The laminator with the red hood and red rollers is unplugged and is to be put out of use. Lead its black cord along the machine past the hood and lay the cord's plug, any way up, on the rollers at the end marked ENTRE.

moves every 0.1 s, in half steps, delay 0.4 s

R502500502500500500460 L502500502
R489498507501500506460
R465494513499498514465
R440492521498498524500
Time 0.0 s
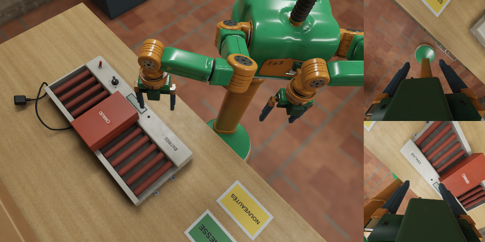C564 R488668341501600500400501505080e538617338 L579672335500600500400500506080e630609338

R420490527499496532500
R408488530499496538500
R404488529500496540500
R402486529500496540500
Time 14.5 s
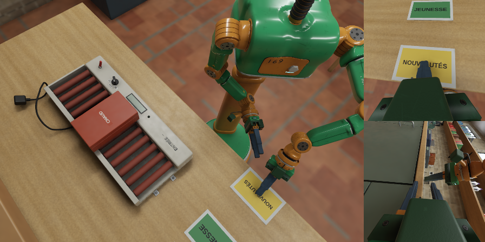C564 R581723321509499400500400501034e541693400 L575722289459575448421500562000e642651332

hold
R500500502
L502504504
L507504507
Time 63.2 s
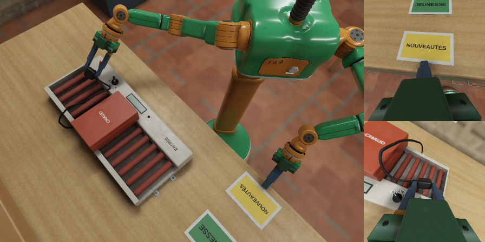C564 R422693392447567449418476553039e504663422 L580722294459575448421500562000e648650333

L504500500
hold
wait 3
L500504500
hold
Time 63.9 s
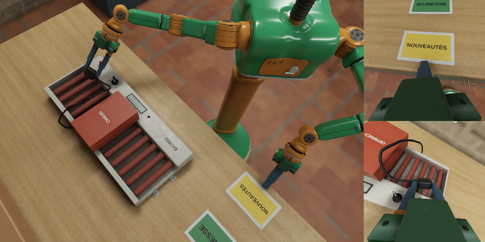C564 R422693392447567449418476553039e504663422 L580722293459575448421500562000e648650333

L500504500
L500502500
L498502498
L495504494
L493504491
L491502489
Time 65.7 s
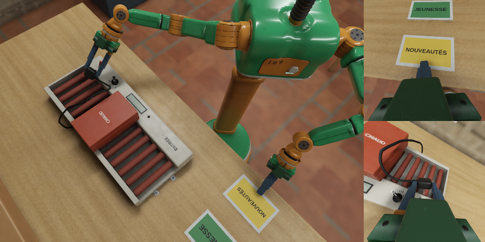C564 R422693392447567449418476553039e504663422 L574722287459575448421500562000e640649331

L493502493
hold
L500502496
hold
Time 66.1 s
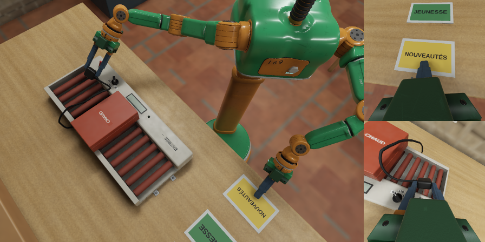C564 R422693392447567449418476553039e504663422 L571722285459575448421500562000e637649330

hold
hold
R497490486503498508500 L507476505
R489480469508494517500 L513450511500500500540
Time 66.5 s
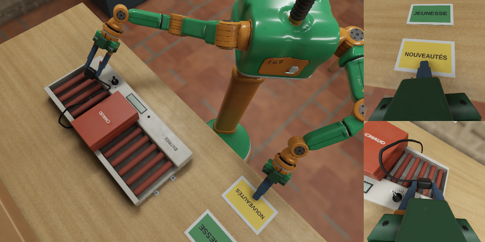C564 R422693392447567449418476553039e504663422 L570722284459575448421500562000e635649330

R482472455510492527500 L528432516500500500540
R479466450511490531500 L542426522500500500540
R479464446511490533500 L555428527500500500540
R479462444511490535500 L563436530500500500540
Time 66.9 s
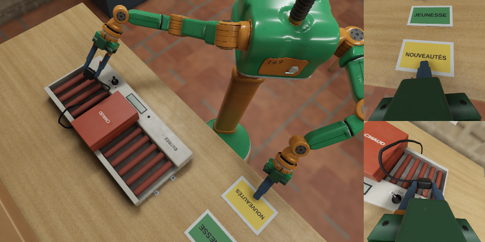C564 R421691389444566450419470550039e504663422 L571717285459575448421500562000e638646330

R479462444511490535500 L567440530500500500540
R479462444513490535500 L569442530502500500540
R479462444513490535500 L567442530502500500523
R479462444513490535500 L567444530
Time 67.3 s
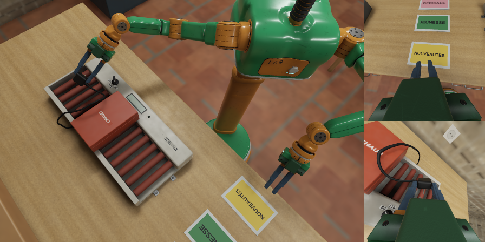C564 R416684378433556451426447541039e503665419 L581702290459575448421500562039e651635333

R481466443513488535500 L557452527500500500500
R483468445515488535500 L542464522
R489476447517488533500 L523480512
R495484448521488530500
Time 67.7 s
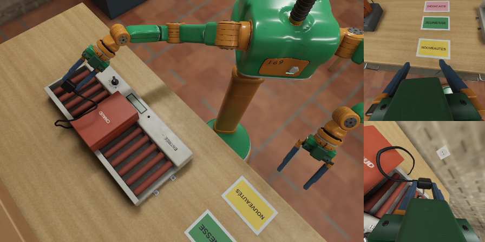C564 R411678367425545451437429532039e501666416 L594691295459575448421500562080e662628340

R501492448523486528500
R508500451524486526500
R512502453524486524500
R514504455524486524500
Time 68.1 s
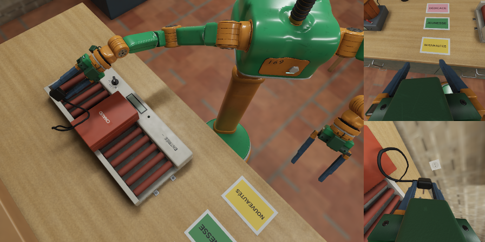C564 R408672354420531449456412515039e498666411 L601685298459575448421500562080e670624348

R514506455526486524500
R514506455526486524500
R512506455526486522500
R512506455526486522500
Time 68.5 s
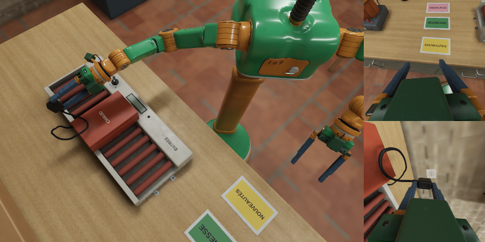C564 R409672344419527447470405497039e496666408 L601685298460575448421500562080e670624348

R514508457526486524500
R518506456526486524500
R520508458526486522500
R523510460526484522500
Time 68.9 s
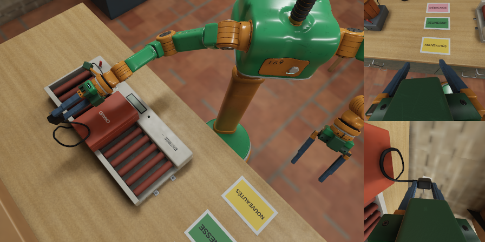C564 R411674334420524445487404476039e495666404 L601685298460575448421500562080e670624348

R529510461526482522500
R533510465526482520500
R537512467526482520500
R541514468526482520500
